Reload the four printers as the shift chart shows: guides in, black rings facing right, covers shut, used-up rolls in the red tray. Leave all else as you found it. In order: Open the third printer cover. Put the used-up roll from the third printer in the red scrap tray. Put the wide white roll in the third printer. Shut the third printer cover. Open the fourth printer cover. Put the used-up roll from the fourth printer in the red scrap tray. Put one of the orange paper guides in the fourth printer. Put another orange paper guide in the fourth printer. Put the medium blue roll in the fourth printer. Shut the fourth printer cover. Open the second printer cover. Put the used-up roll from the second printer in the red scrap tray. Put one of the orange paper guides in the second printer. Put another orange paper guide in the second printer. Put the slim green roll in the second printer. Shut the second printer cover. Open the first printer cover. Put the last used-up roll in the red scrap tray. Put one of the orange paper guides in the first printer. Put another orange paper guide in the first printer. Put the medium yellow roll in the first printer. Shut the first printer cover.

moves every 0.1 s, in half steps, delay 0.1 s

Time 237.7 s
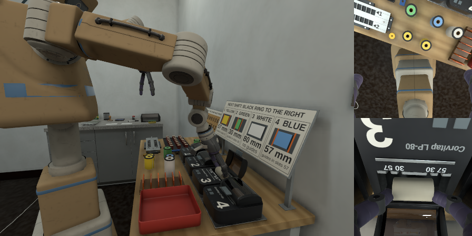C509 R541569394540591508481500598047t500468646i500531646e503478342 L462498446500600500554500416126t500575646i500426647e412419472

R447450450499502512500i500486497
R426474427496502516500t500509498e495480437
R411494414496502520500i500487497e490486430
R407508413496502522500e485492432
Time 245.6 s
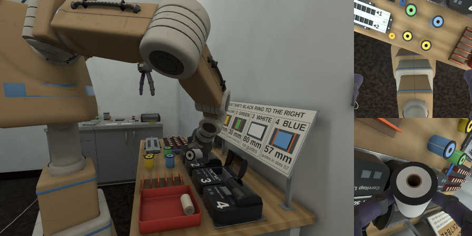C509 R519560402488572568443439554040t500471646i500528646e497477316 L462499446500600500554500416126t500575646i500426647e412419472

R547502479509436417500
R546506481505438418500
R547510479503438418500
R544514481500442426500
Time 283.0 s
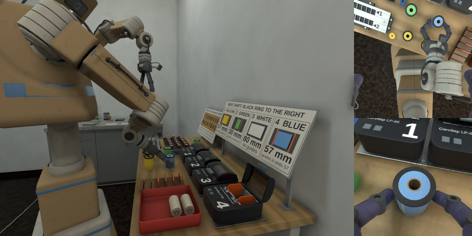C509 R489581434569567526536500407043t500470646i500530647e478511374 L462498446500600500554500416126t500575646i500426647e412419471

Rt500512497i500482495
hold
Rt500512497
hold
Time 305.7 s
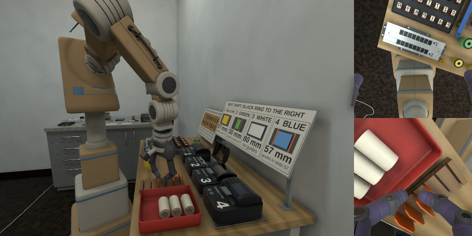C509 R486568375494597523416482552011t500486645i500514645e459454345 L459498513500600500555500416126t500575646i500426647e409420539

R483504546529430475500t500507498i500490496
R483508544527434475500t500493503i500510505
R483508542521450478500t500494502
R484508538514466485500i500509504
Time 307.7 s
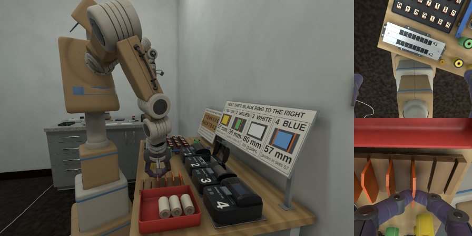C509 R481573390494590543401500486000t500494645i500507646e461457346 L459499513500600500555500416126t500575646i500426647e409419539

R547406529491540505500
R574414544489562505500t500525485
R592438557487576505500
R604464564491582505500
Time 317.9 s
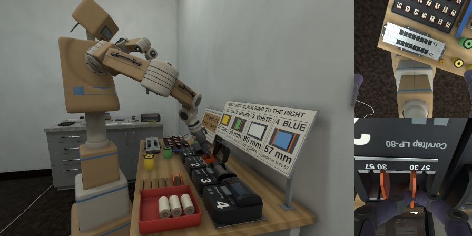C509 R536573430541590517478492597000t500493645i500506646e485488372 L459498513500600500555500416126t500575646i500426647e409419539

R496504502t500499500i500501500
Rt500497500i500503500
Rt500496500i500505500
hold
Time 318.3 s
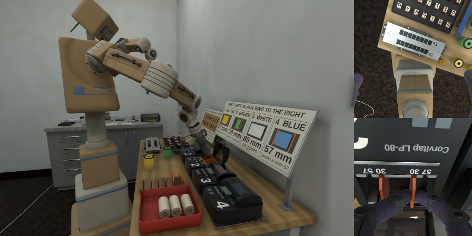C509 R536574431541590517478492597001t500490645i500508646e485488372 L459498513500600500555500416126t500575646i500426647e409419539

Rt500497500
R498494502i500503500
R498474504t500498501
R497452512498496498500t500493501i500508501
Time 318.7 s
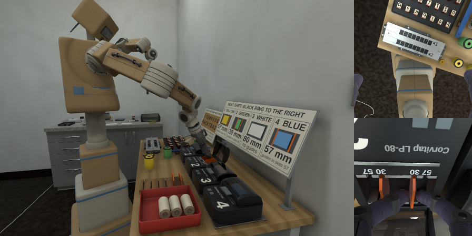C509 R536574431541590517478492597008t500487645i500512646e485488372 L459498513500600500555500416126t500575646i500426647e409419539

R497444530494486495500t500481501i500519501
R496446550489474493500t500479500i500521500
R497454564483458488500e528494541
R496462570476440481500t500493500
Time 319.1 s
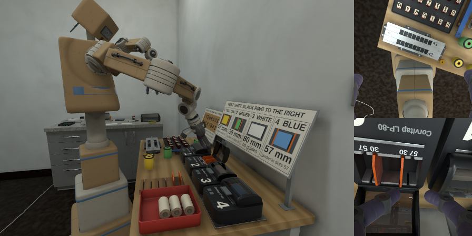C509 R535563438542589518465498594044t500469646i500529647e489486377 L459498513500600500555500416126t500575646i500426647e409419539

R496470574470428477500
R494476574465422474500
R494482576463418472500
R493488578461416470500
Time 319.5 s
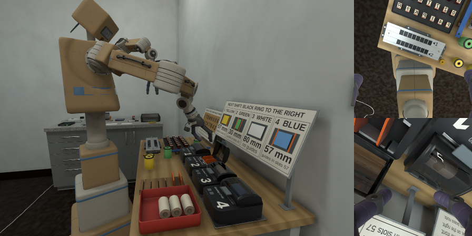C509 R535558451546586521429521567053t500465646i500535646e492486384 L459498513500600500555500416126t500575646i500426647e409420539

R496492576459418469500
R496494576459420467500
R493498578458420465500
R493502578456420463500e513492564
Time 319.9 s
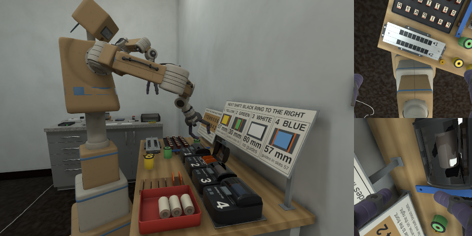C509 R535557469551582526415553500054t500465646i500535646e496487398 L459498513500600500555500416126t500575646i500426647e409420539

R493506578456420463500
R496508576456422463500
R494514574454426463500
R494516576452426460500
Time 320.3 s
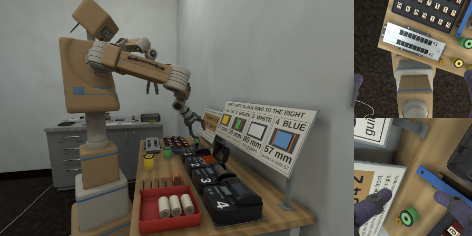C509 R535559486556577531449561440054t500465646i500535646e498485412 L459498513500600500555500416126t500575646i500426647e409419539

R494520576450426460500
R494524572450428460500
R494526570450430460500
R494528568452434460500
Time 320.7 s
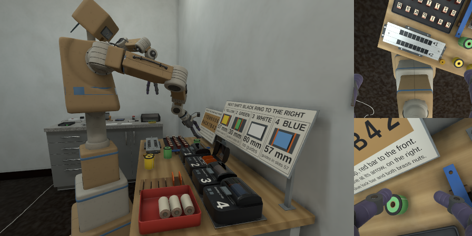C509 R534564499560573534498543410054t500465646i500535646e497484426 L459498513500600500555500416126t500575646i500426647e409419539

R495534566460444465500
R493538564467456470500
R492540553476470479500
R494536540485480488500
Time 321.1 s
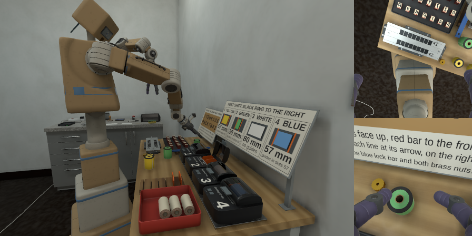C509 R534572515563568537546506411054t500465646i500535646e487487447 L459498513500600500555500416126t500575646i500426647e409419538

R494522521492490495500
R495508506
hold
hold
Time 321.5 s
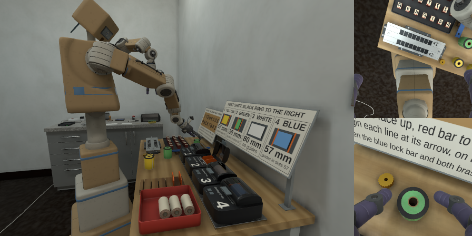C509 R534576519563567538552500414054t500465646i500535646e484490450 L459498513500600500555500416126t500575646i500426647e409419538

hold
hold
R496498498
R496498496
hold
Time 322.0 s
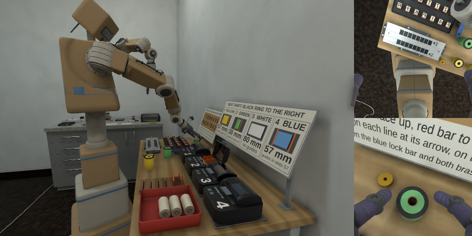C509 R534577519563567538551500414054t500465646i500535646e484490450 L459498513500600500555500416126t500575646i500426647e409419539

hold
hold
R492506499500500498500
R490518497e486528498
R490526497
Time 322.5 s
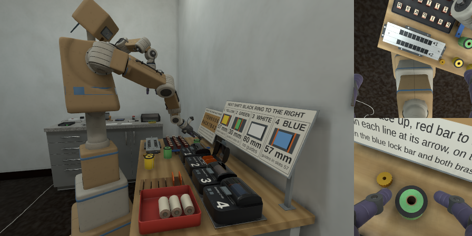C509 R533578519564567538551500414054t500465646i500535646e483492450 L459498513500600500555500416126t500575646i500426647e409419539

R496526496t500506500i500494500
R496518500t500503500i500499500
R496508500t500505499i500493499
R496500498t500505500i500496500
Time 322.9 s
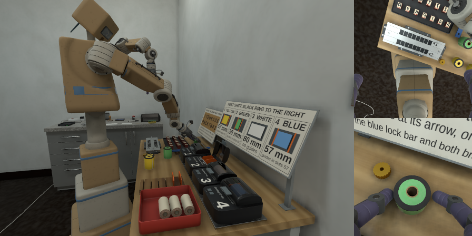C509 R533583519564567538551500414047t500468646i500532646e480496451 L459498513500600500555500416126t500575646i500426647e409419539

R496498498t500505500
Rt500500501i500501501
Rt500503499i500494499
R498494498502502500500t500507498i500487497
R499476492t500511497i500483496
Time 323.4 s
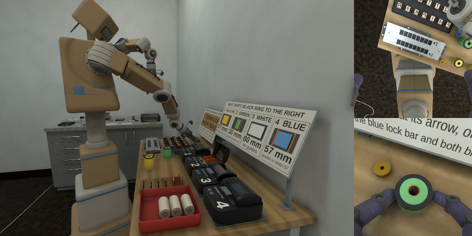C509 R533584519564567538551500414042t500471646i500529646e480497450 L459498513500600500555500416126t500575646i500426647e409419539

R498454480504504502500
R500432450513510511500t500512497i500483496
R501420420525518525500
R501420398540528539500i500484496
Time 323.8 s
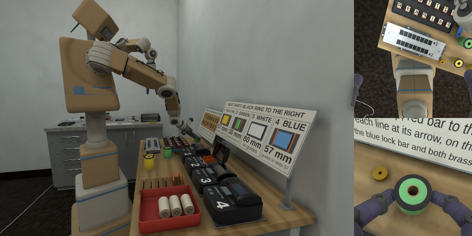C509 R533574511562568539546508412040t500471646i500528646e493486437 L459498513500600500555500416126t500575646i500426647e409419539

R502426388549538550500
R501436385550542554500
R501444381550542558500
R502456375548544560500
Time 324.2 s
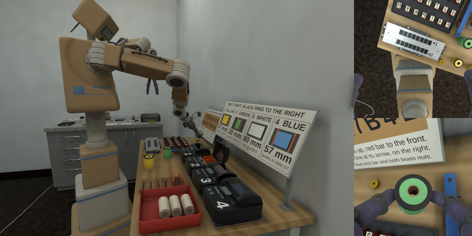C509 R533560488549573548512549414040t500472646i500528646e499477401 L459498513500600500555500416126t500575646i500426647e409419539

R502468373544544561500
R502478369541544565500
R502488369539544567500
R503502365537546568500
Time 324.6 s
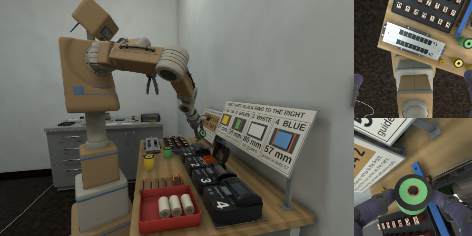C509 R534555462533575557461566436040t500472646i500528646e490474374 L459498513500600500555500416126t500575646i500426647e409419539

R503512365534546570500
R502524371531542568500
R502534377525538563500
R500534405517526546500
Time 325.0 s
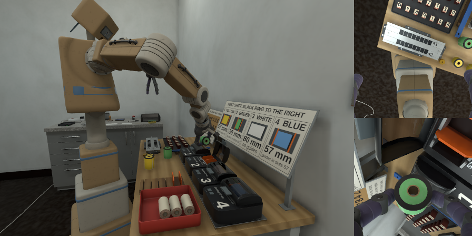C509 R534559435517572567417547470040t500472646i500528646e483474363 L459498513500600500555500416126t500575646i500426647e409419539

R497528435509516529500
R496514467503508512500
hold
hold
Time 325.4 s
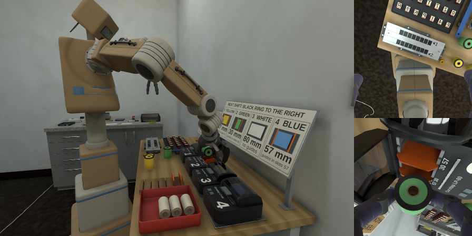C509 R534565423511571570407532482040t500472646i500528646e482476363 L459498513500600500554500416126t500575646i500426647e409419539

R498496502500500500500
hold
hold
hold
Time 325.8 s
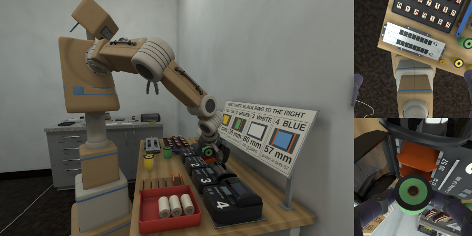C509 R534565423511571570407532482040t500472646i500528646e482476363 L459498513500600500555500416126t500575646i500426647e409419539

hold
hold
R498496504
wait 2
R496496500
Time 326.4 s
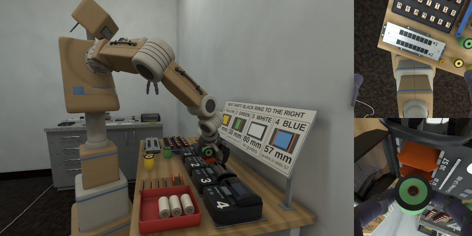C509 R534565424511571570407532482040t500472646i500528646e482476364 L459498513500600500555500416126t500575646i500426647e409419539

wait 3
R496500500
R498504500
R500506502500500502500
R500506502
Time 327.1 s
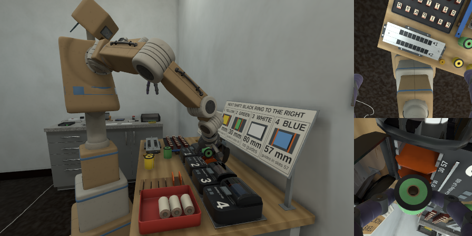C509 R535566424511571570407531482040t500472646i500528646e483477364 L459498513500600500555500416126t500575646i500426647e409419539

R500506502500500502500
R500506502500500504500
R502506502
R502506500500500502500
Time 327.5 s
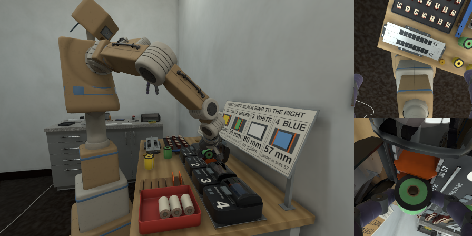C509 R535568424509571570406529482040t500472646i500528646e484478366 L459498513500600500555500416126t500575646i500426647e409419539

R500506502500500502500
R500506502500500504500
R502506500497500506500
R502506502497500508500
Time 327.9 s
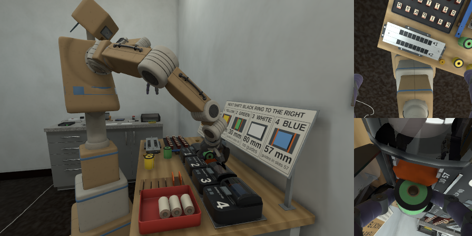C509 R536570424506572569405526482040t500472646i500528646e486480369 L459498513500600500555500416126t500575646i500426647e409419539

R502506502497500506500t500506499i500491498
R498504502500500504500t500499500i500499500
R496502500t500498500i500502500
Rt500497500i500503500
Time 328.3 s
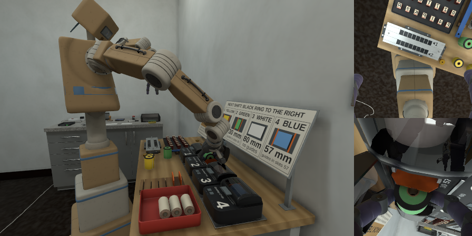C509 R537572424504572569404523482043t500470646i500529647e487482371 L459498513500600500555500416126t500575646i500426647e409419539

hold
hold
Ri500503500
hold
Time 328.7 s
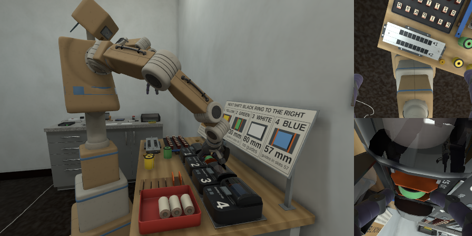C509 R537572424504572569404523482045t500468646i500530646e487482371 L459498513500600500555500416126t500575646i500426647e409419539

hold
Ri500503501
hold
R494486499i500503501
R492468499498502500500t500502500i500502501
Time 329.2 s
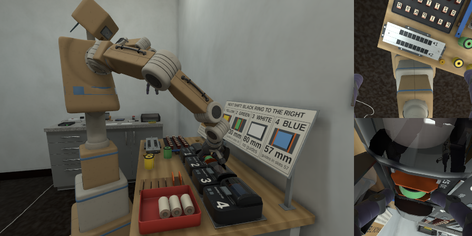C509 R536572424504572569404523482046t500468646i500531646e487482371 L459498513500600500555500416126t500575646i500426647e409419539

R494454501493516505500t500512500i500488500
R502450504488534515500t500512500
R507450507483554522500t500512500i500487500
R513450511481572524500i500494500
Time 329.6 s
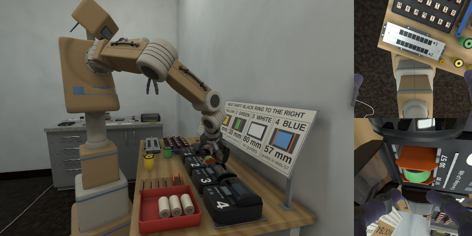C509 R537564424510577563401516497028t500478646i500523647e484476366 L459498513500600500555500416126t500575646i500426647e409419539

R517452512481582522500t500502499i500497499e499472492
R519454512486588519500t500505498i500492497
R523460513491588513500t500501500i500498500
R527464513495590509500t500500501
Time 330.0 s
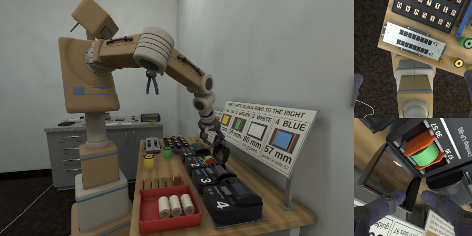C509 R542554426532586539419503559014t500485645i500515645e483469364 L459498513500600500555500416126t500575646i500426647e409419539

R532468516500590502500t500498501
R534474516504588496500
R534484516507574493500
R534496516505556492500
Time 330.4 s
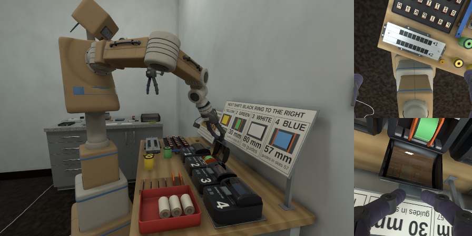C509 R550549428550585516467501594018t500483646i500517647e489470372 L459498513500600500555500416126t500575646i500426647e409419539

R533508512503532494500e527504547
R533516510e520506538
R520518504500504500500
R498524502
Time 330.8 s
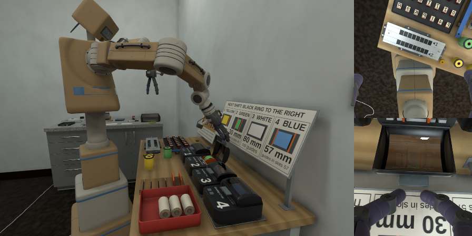C509 R557553430553584510481500598018t500483646i500517647e493471379 L459498513500600500555500416126t500575646i500426647e409420539

R470512495500500502500
R443490490499500506500
R423482487499500508500
R415490487499500508500
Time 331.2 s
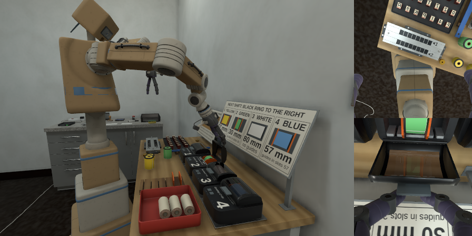C509 R550553428551586509482500598018t500483646i500517647e492472377 L459498513500600500555500416126t500575646i500426647e409419539

R415508485497500508500
R421522485497500508500
R429536488499500508500
R439546489499500508500
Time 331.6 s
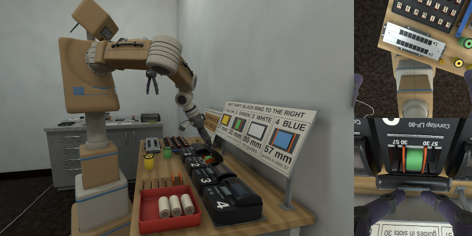C509 R532558425546588508482500598018t500483646i500517647e488472371 L459498513500600500555500416126t500575646i500426647e409420539

R453542493499500508500
R470528497
R482520498
R488516499500500502500
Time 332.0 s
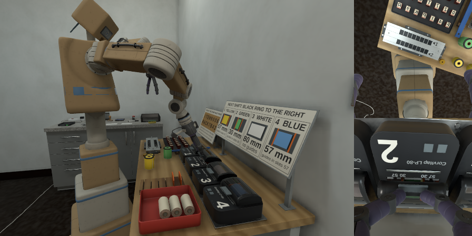C509 R525565424543590508482500598018t500483646i500517647e488475370 L459498513500600500555500416126t500575646i500426647e409420539

R490514499
R490514499500500502500
R492510499
hold
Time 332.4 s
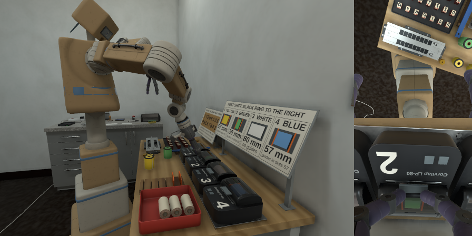C509 R523569424542591508482500598018t500482646i500517647e488476371 L459498513500600500555500416126t500575646i500426647e409420539

hold
R483488508500498498500
R465478522501498494500
R459478562502500484500e528512553
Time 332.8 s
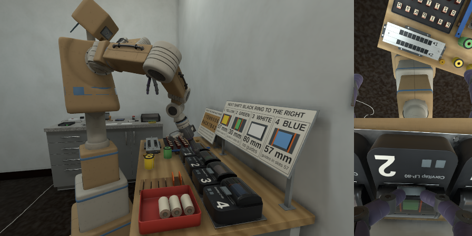C509 R522568424542590508481500598018t500482646i500517647e488476370 L459498513500600500555500416126t500575646i500426647e409420539

R457486600503500476500e549532604
R462500621503500472500e550552648
R469512619505500472500e534558667
R480524590504500478500e514548630
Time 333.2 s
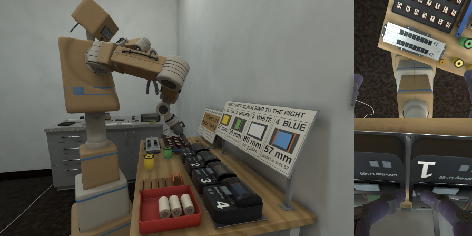C509 R514566444556582511481501598018t500482646i500517647e495482388 L459498513500600500555500416126t500575646i500426647e409419539

R492530551504500486500e496530570
R502530520e494512521
R507522507500500498500e498500502
R506508503e501496494
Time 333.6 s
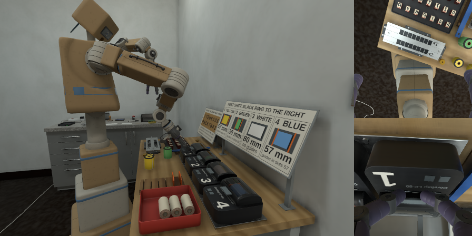C509 R514573454563577512481500598018t500483646i500517647e496489406 L459498513500600500554500416126t500575646i500426647e409419538

hold
hold
R498498502500500500500
R498494502
R502476502i500501500
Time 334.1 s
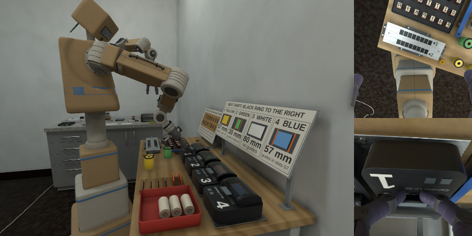C509 R515573454563577512481500598017t500482646i500516647e496489405 L459498513500600500555500416126t500575646i500426647e409420539

R512452503
R526434505i500501500
R539430508
R553434512500502498500
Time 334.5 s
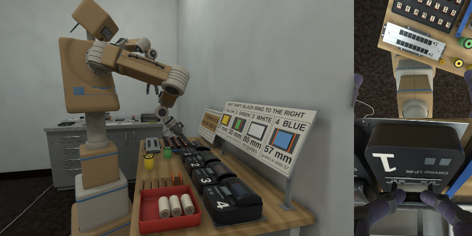C509 R518566455563577512481500598018t500483646i500517647e497486404 L459498513500600500555500416126t500575646i500426647e409420539

R561446513
R569456514
R573466514t500494500i500505500
R567482513t500493500i500506500e502480496
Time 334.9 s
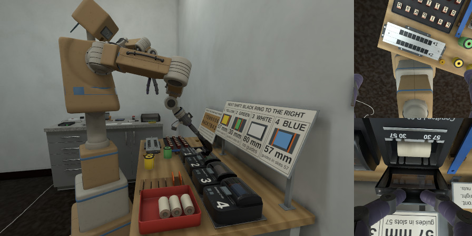C509 R533554458563577512482500598017t500483646i500517646e499477401 L459498513500600500555500416126t500575646i500426647e409420539

R561494513t500492500i500507500
R545500511t500497500
R529500507t500501500i500501500
R512498503i500499500
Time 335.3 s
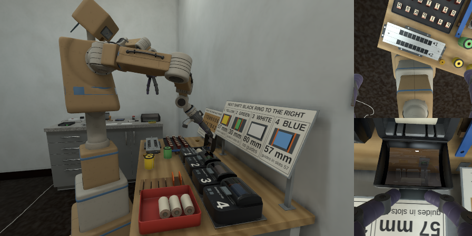C509 R545554460563577511482500598031t500475646i500523646e499476401 L459499513500600500555500416126t500575646i500426647e409419539

Rt500504499i500494499
Rt500508498i500487497
Rt500505499i500492498
hold
